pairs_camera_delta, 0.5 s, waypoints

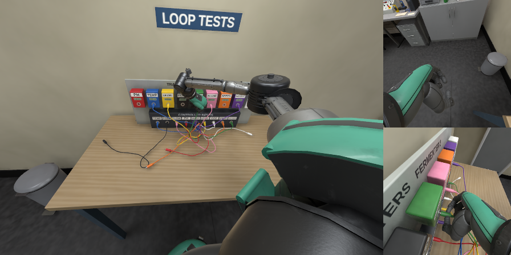R 33 -111 740, -15 40 90, 98 18 8, 1, tips 15 34 106, 19 56 108, 7 45 62, -10 43 55, -22 42 51. L -588 309 182, -9 39 92, 89 -38 24, 10, tips 18 -29 106, 18 -65 108, 6 -44 74, -10 -41 66, -22 -39 60. Base. Head -41 37. Camera 558, 5 -76 -64

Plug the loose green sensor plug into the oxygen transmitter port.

R: position x=-1 y=-2 z=+3 rotation rx=+0.1 ry=-0.1 rz=+0.0 grip=-1 thumb thumb_x=+3 thumb_y=+16 thumb_z=-9 index index_x=+3 index_y=-16 index_z=-11 middle middle_x=+0 middle_y=+0 middle_z=+0 ring ring_x=+0 ring_y=+0 ring_z=+0 little little_x=+1 little_y=+0 little_z=+0 | L: position x=+0 y=+0 z=+0 grip=+1 thumb thumb_x=+0 thumb_y=+0 thumb_z=+1 index index_x=+0 index_y=+0 index_z=+0 middle middle_x=+0 middle_y=+1 middle_z=+0 ring ring_x=+0 ring_y=+0 ring_z=-1 little little_x=+0 little_y=+0 little_z=+0 | base forward=+0 left=+0 turn_left=+0.0
